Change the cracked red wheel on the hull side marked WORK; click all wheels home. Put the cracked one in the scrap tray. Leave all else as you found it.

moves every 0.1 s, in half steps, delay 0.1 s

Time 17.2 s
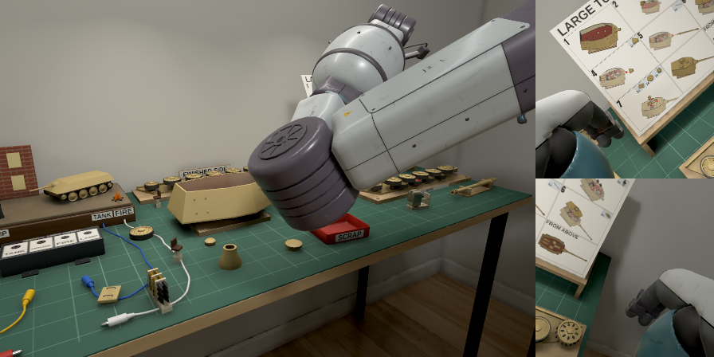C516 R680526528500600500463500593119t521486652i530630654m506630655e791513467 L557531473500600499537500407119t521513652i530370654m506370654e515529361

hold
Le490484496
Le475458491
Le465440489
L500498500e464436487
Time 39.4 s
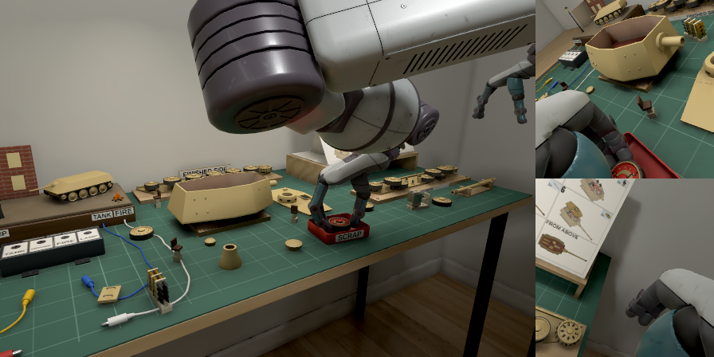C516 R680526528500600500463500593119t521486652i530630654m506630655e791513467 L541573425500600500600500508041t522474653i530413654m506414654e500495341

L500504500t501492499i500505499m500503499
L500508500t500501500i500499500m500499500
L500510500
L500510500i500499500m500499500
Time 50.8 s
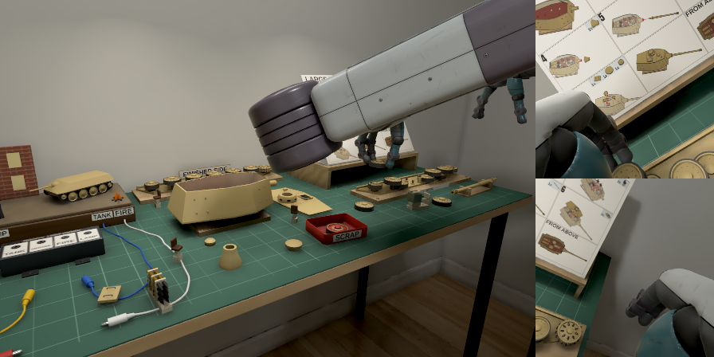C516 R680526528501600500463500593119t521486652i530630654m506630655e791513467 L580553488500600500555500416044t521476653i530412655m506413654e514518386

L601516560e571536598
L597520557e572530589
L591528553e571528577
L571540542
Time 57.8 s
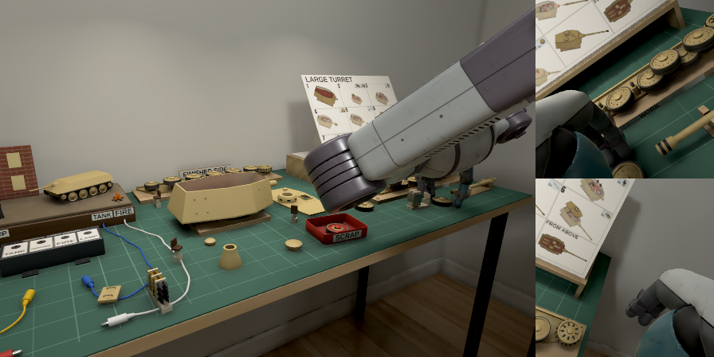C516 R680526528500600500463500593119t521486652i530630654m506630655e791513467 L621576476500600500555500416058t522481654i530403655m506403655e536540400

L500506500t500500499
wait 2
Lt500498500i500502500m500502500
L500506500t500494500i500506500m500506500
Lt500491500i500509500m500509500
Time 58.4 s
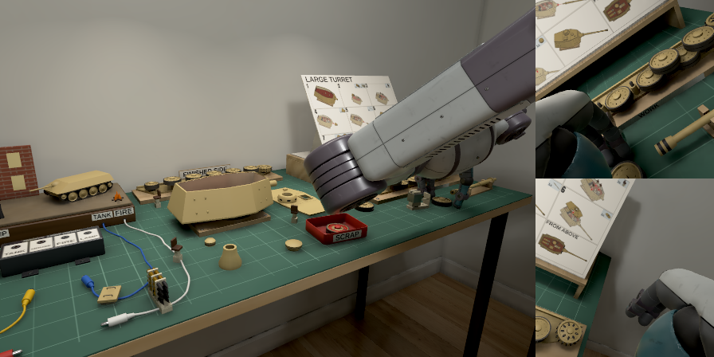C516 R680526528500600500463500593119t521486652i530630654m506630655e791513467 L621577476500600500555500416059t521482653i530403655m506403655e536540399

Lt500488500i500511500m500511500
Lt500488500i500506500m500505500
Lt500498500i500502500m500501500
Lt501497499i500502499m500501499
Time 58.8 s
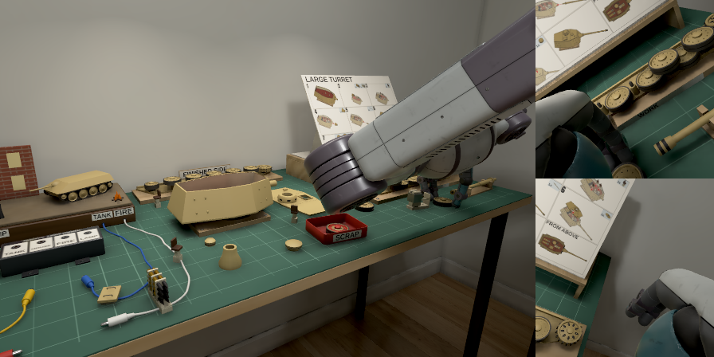C516 R680526528500600500463500593119t521486652i530630654m506630655e791513467 L621577476500600500555500416045t521477654i530412655m505413655e536540399

L498506501t501495499i500503499
L497496499
L497484499t501492499i500504499m500503499
L498468501
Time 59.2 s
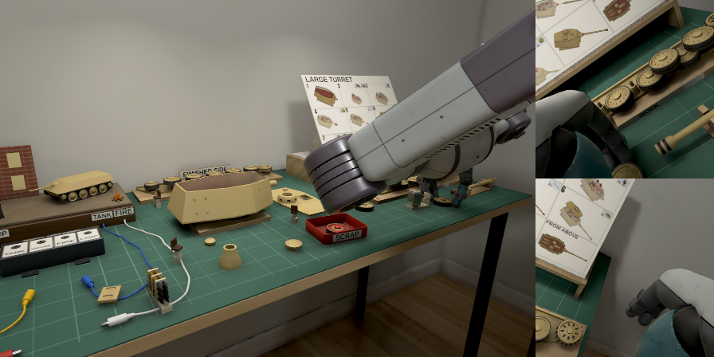C516 R680526528500600500463500593119t521486652i530630654m506630655e791513467 L621576476500600500555500416044t521477653i530413655m505412654e536540399

L501454502
L501436517e501476534
L498426538e505468548
L495442571e512468556
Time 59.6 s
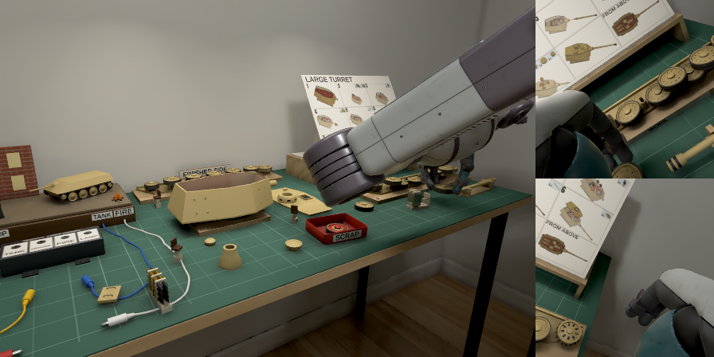C516 R680526528500600500463500593119t521486652i530630654m506630655e791513467 L620565479500600501555501416044t521477653i530413654m505413654e536537403

L495470597e519474555
L494488611e522478554
L493498609e524482548
L493508594e522488536
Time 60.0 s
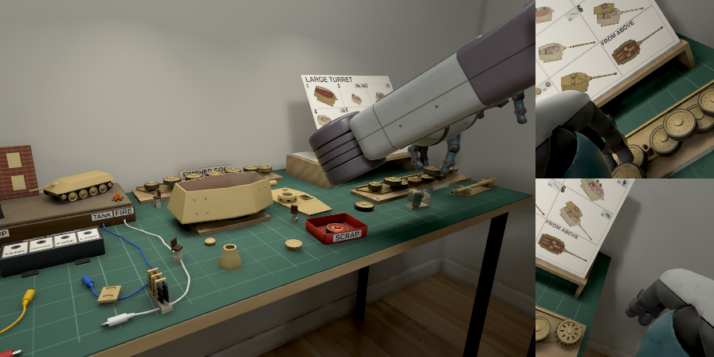C516 R680526528500600500463500593119t521486652i530630654m506630655e791513467 L619559498500600499555500416044t521477653i530413654m505413654e539531414

L496516573e519494525
L498524542e510502509
L498528516
hold
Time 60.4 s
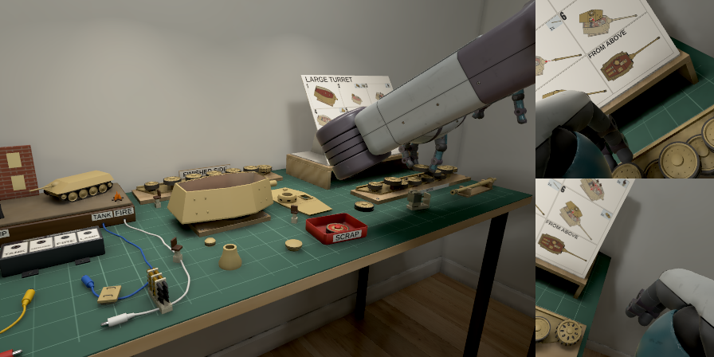C516 R680526528500600500463500593119t521486652i530630654m506630655e791513467 L618563511500600499555500416044t521477653i530413654m505413654e543530420

L499508498
hold
hold
L501502502
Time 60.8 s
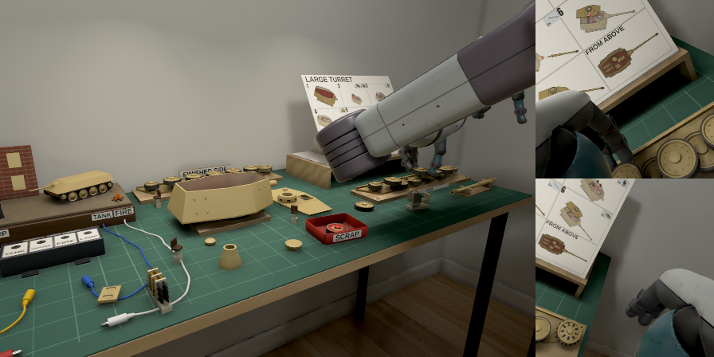C516 R680526528500600500463500593119t521486652i530630654m506630655e791513467 L618565511500600500555500416044t521477653i530413654m505413654e543531420

L502506504
L503510503
L503510501
L500508500
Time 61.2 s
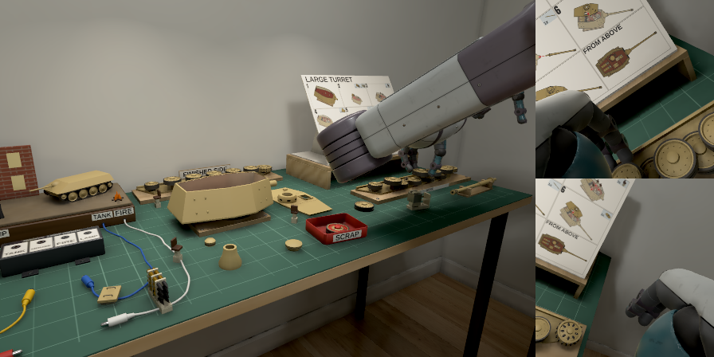C516 R680526528500600500463500593119t521486652i530630654m506630655e791513467 L619566511500600500555500416044t521477653i530413654m505413654e544531420

L500508500
L502508499
Lt499494500m501503500
hold
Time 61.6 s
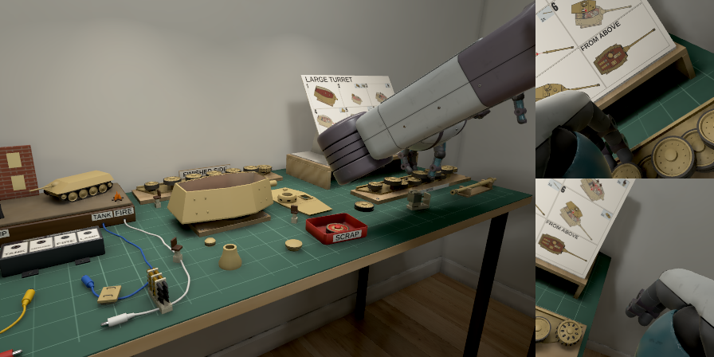C516 R680526528500600500463500593119t521486652i530630654m506630655e791513467 L619567511500600500555500416044t521476653i530413654m505413654e544532419

hold
L500500500t500495499i500503500m500503499
L500502500t501499500i500501500m500501500
Lt501501500i500499500m500500499
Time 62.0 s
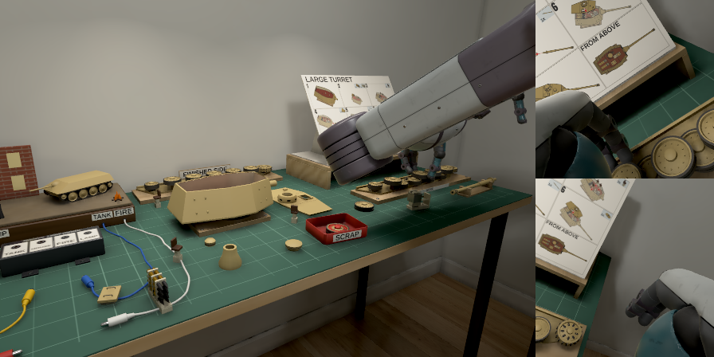C516 R680526528500600500463500593119t521486652i530630654m506630655e791513467 L619567511500600500555500416044t520476653i530413655m506412655e544532419

Lm500499500
Lt500501500i500499500m500499500
L500496500t500501500i500499500m500499500
L500486500t500504500i500497500m500497500
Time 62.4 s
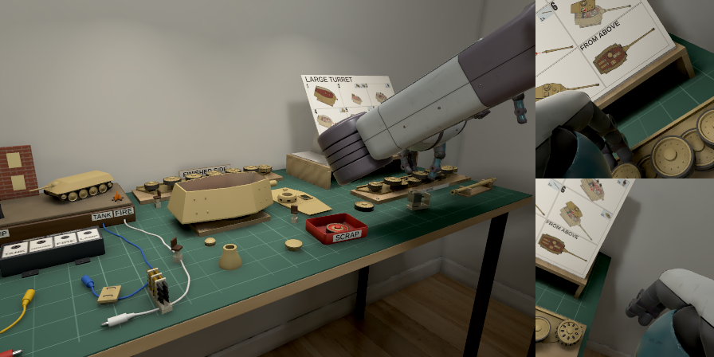C516 R680526528500600500463500593119t521486652i530630654m506630655e791513467 L619568511500600500555500416047t520478654i531411655m506411655e544532419

L498476501i500494500m500493500
L493476509t501502500m500494500
L484484520t501499500i499497500m500497500
L475494530e492484508
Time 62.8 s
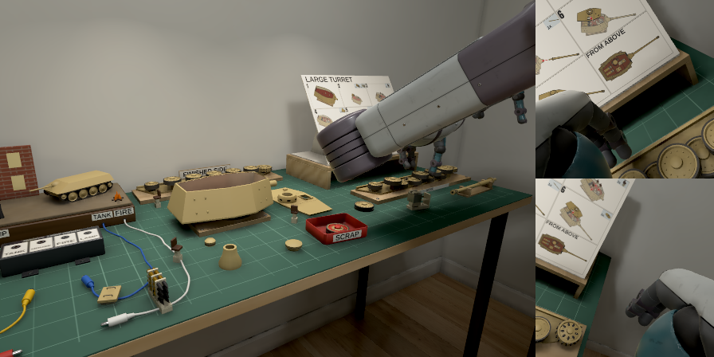C516 R680526528500600500463500593119t521486652i530630654m506630655e791513467 L618563513500600500555500416056t521481654i531405655m506404655e544531420

L471502536e492484506
L478508526
L488514514
L495522504
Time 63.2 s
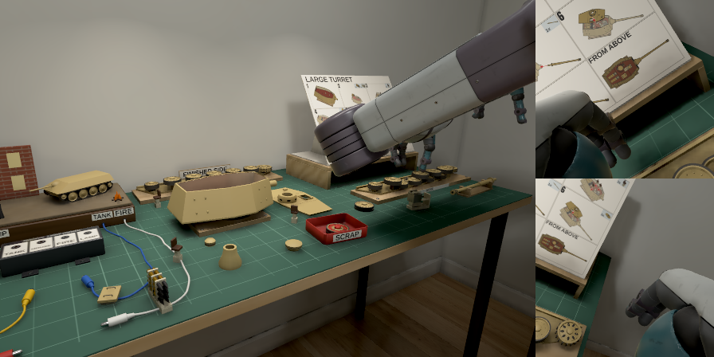C516 R680526528500600500463500593119t521486652i530630654m506630655e791513467 L613564518500600500555500416055t521480654i530405655m506404655e543528421

L498528501
L498536501
L498544501t501498500
L496542502
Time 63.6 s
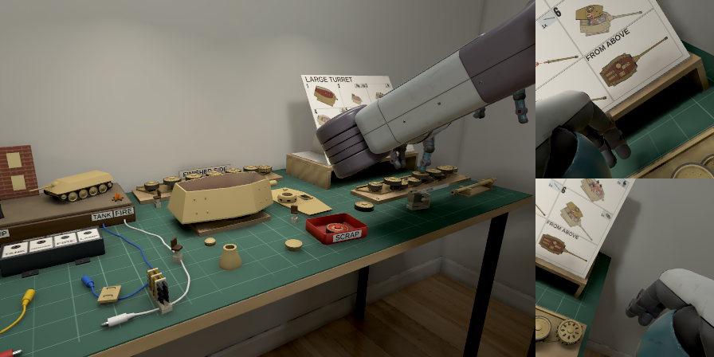C516 R681526527500600500463500593119t521486652i530630654m506630655e792513467 L613565519501600499555499416056t520481653i530405655m506405655e543529421

Lt502497500
hold
Lt503497501
L496536502t503499502i500498500m500498500
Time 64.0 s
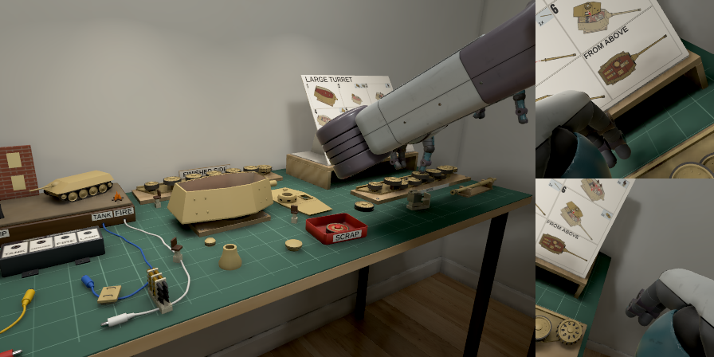C516 R681526527500600500463500593119t521486652i530630654m506630655e792513467 L613566519502600498555497416056t520480652i530405655m506405655e543529421

L496524502t504499502
L496508502i500498500
L498496501e494492500
L497482499t503499501
L492474492
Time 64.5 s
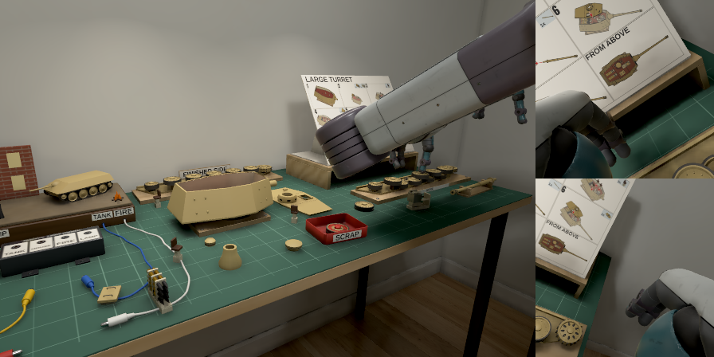C516 R680526528500600500463500593119t521486652i530630654m506630655e791513467 L613565519501600498555498416058t521481654i530403655m506403655e543529421

L483472481t501499500
L465482458t498501499
L446492438
L431498422e433492422
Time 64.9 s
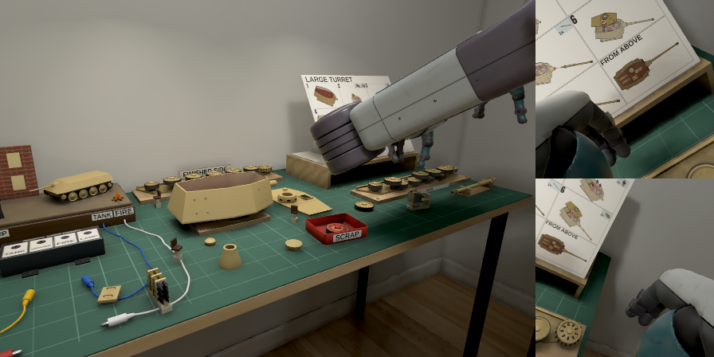C516 R681526528500600500463500593119t521486652i530630654m506630655e792513467 L609560515500600500555500416057t523480654i530403655m506403655e539527418

L425500418e429484412
L426502416e431482407
L427502418e436482403
L427502418e439478400
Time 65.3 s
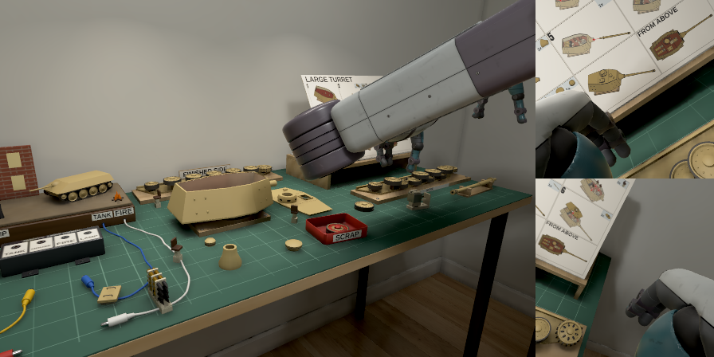C516 R680526528500600500463500593119t521486652i530630654m506630655e792513467 L595559498500600501555501416058t522481653i530403655m506403655e525525400

L427502418e442470396
L426502416e445464393
L427502418e448458390
L428506420e454454389
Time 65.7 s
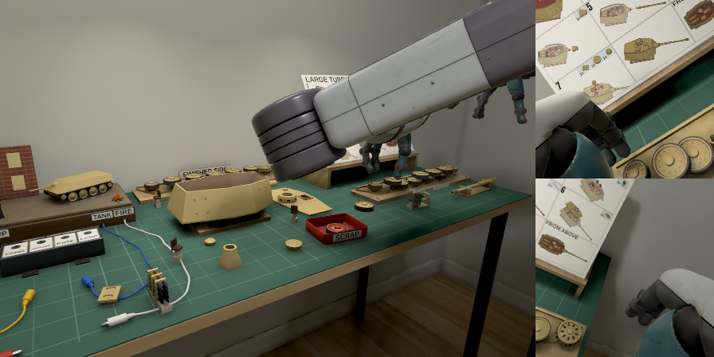C516 R680526528500600500463500593119t521486652i530630654m506630655e792513467 L580559481500600501555501416058t522481653i530403655m506403655e512519379

L433514426e462454392
L451530445e476468417
L471544467
L488544486
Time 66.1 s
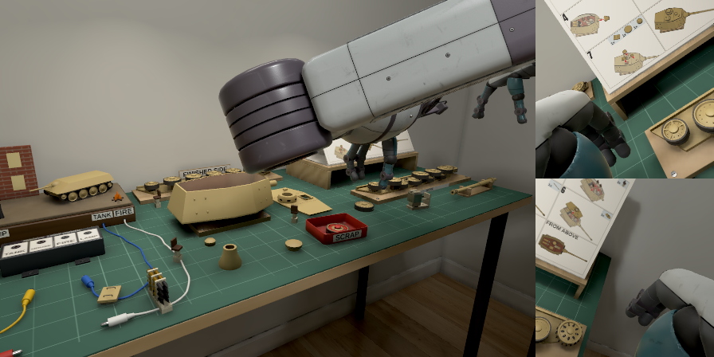C516 R680526528500600500463500593119t521486652i530630654m506630655e791513467 L567562466500600501555501416058t522481653i530403655m506403655e505510357

L494532496
L500516500
hold
hold
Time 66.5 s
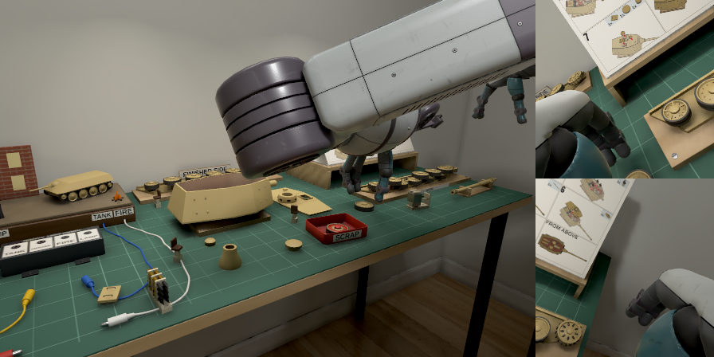C516 R680526528500600500463500593119t521486652i530630654m506630655e791513467 L565569464500600500555500416058t522481653i530403655m506403655e505511354

hold
L501514502
L499528503
L499536503
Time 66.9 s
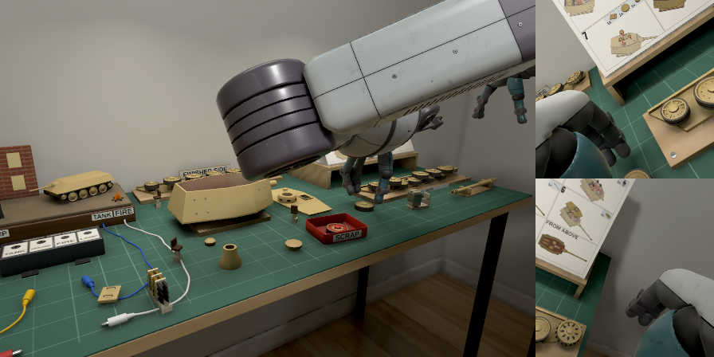C516 R680526528500600500463500593119t521486652i530630654m506630655e791513467 L565570465500600500555500416058t522481653i530403655m506403655e505512354

L500532500
L500524500
L500518500
hold
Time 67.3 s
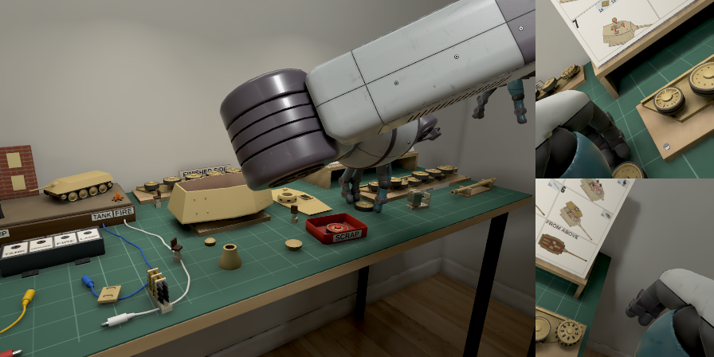C516 R680526528500600500463500593119t521486652i530630654m506630655e791513467 L565576465500600500555500416058t522481653i530403655m506403655e506514353

hold
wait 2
L499506498t500496500i500503500m500504500
Lt500493500i500507500m500508500
Lt500490500i500510500m500511500
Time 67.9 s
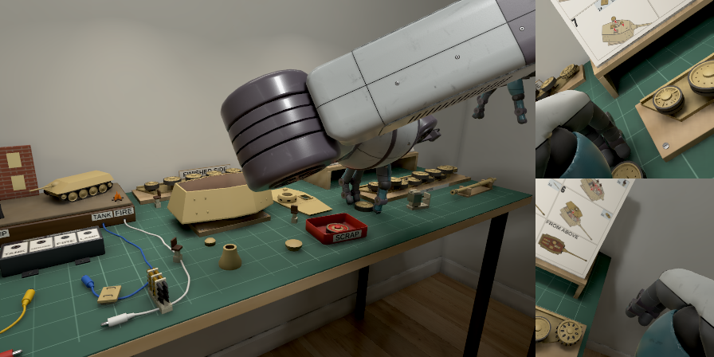C516 R680526528500600500463500593119t521486652i530630654m506630655e791513467 L565577465500600500555500416056t521481653i530405655m506404655e506515353

Lt500488500i500506500m500506500
L498508501i500505500m500505500
Lt500498500i500501500m500501500
Lt500496499i500504499m500503499
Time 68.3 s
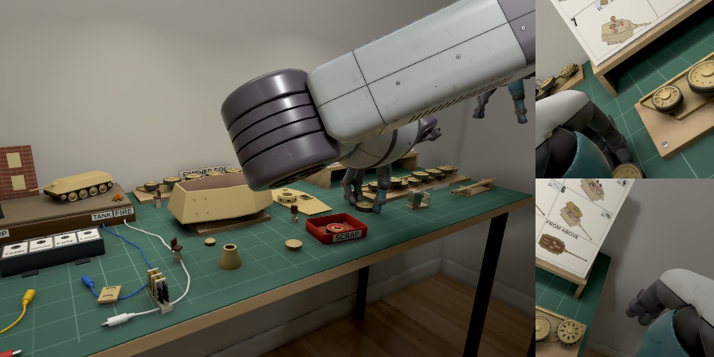C516 R681526528500600500463500593119t521486652i530630654m506630655e791513467 L566576464500600500555499416045t521477654i530412655m506412655e506515353

L498506501t501495499
L498496501t501492499i500505499m500504499
L498484501
L498470501e493482503
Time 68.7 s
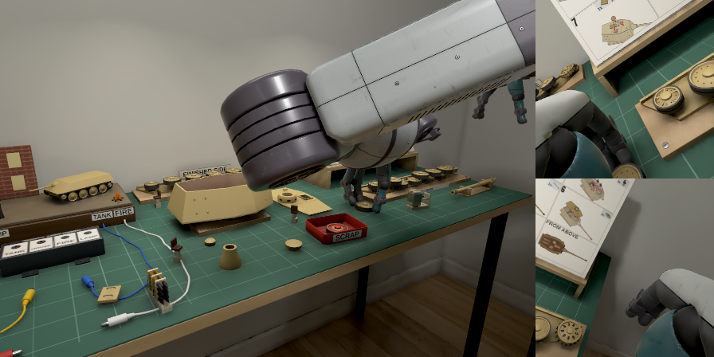C516 R680526528500600500463500593119t521486652i530630654m506630655e791513467 L565576465500600500555500416044t522477653i530413654m506413655e506515353

L503458501
L510438509
L524428522
L547440545
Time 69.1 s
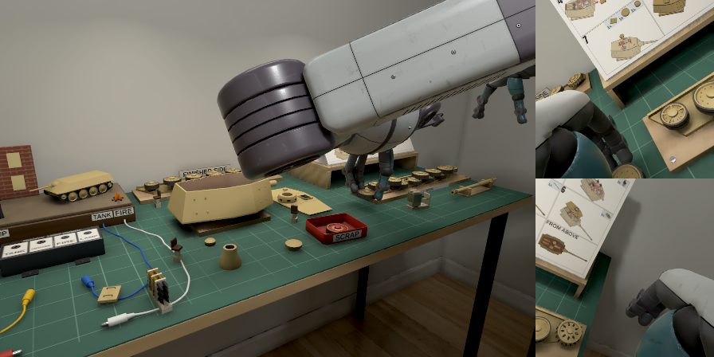C516 R680526528500600500463500593119t521486652i530630654m506630655e791513467 L566566466500600500555500416044t522477654i530414654m506413655e505512355

L570468564e531538606
L581488575e543546621
L582496578e552544619
L582500577e557542613
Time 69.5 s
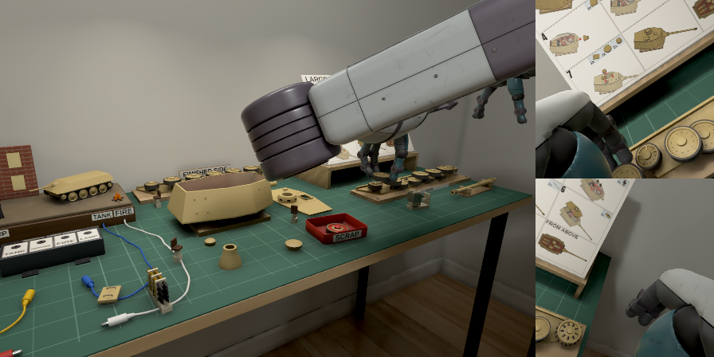C516 R680526528501600500463500593119t521486652i530630654m506630655e791513467 L580560479500600500555500416044t522477654i530414654m506413655e511518374

L581500575e562534607
L580500573e563528599
L577502570e562524591
L564510560e554520573
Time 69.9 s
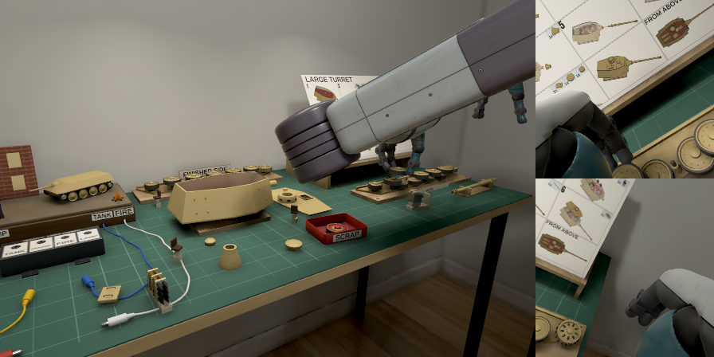C516 R680526528501600500463500593119t521486652i530630654m506630655e791513467 L597560494500600500555500416044t522477654i530414654m506413655e523525397

L549516545
L528520525
L510524509
hold
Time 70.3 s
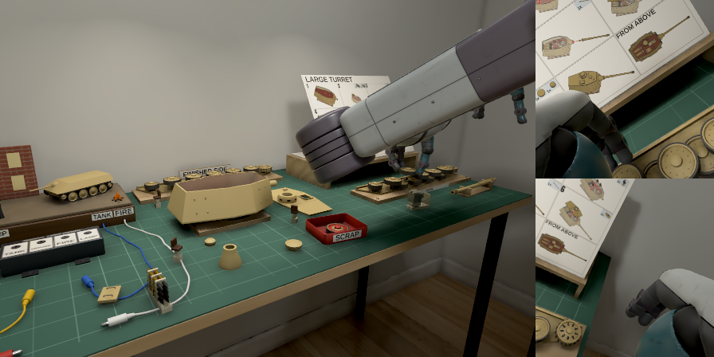C516 R680526528500600500463500593119t521486652i530630654m506630655e791513467 L605563503500600500555500416044t522477654i530414654m506413655e532529408

L499508498
L500500500
hold
Lt499493499
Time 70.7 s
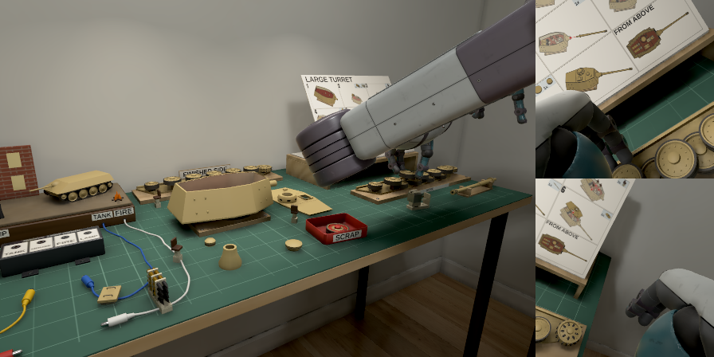C516 R680526528500600500463500593119t521486652i530630654m506630655e791513467 L605565502500600500555500416044t522477654i530414654m506413655e533530408

L498504501
L499506503
L499508503
L501508502
